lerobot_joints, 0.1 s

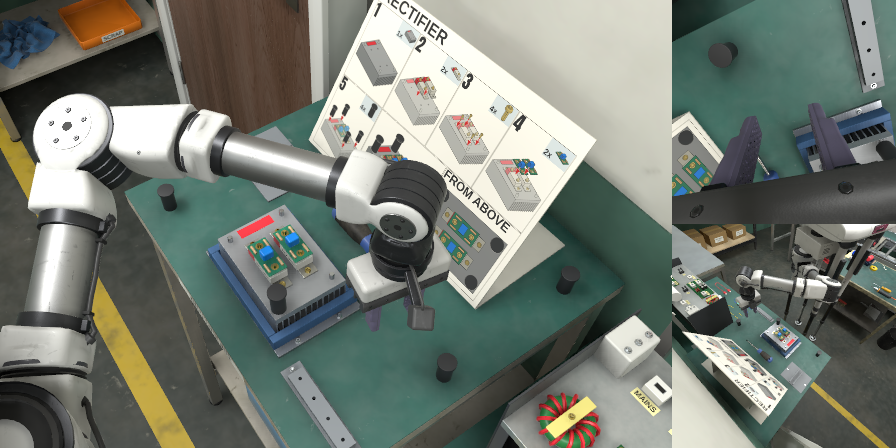R joints -72 107 81 114 70 92 44, 661 96 129, -1 0 -100, -100 -5 1, 43. Torso joints 599. Base. Camera 429 -288 906, 23 55 -80, 93 -38 0
{"j1.pos": -72.3, "j2.pos": 107.2, "j3.pos": 80.6, "j4.pos": 113.6, "j5.pos": 70.3, "j6.pos": 92.0, "j7.pos": 44.4, "grip.pos": 39, "t1.pos": 599.0, "forward.pos": 0.0, "left.pos": 0.0, "turn_left.pos": 0.0}

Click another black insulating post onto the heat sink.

{"j1.pos": -63.8, "j2.pos": 106.1, "j3.pos": 84.2, "j4.pos": 108.1, "j5.pos": 72.9, "j6.pos": 90.5, "j7.pos": 45.7, "grip.pos": 39, "t1.pos": 598.9, "forward.pos": -0.1, "left.pos": -0.1, "turn_left.pos": 0.0}
